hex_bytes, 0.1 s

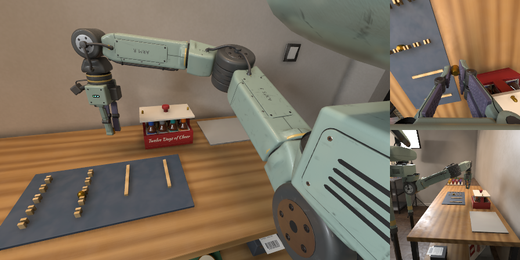R -261 288 502, 0 100 0, -1 0 100, 16. Base. Camera 418, 2 50 87, 100 -3 0

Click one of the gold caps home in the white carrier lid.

7848F77A7800800800FFD800800800
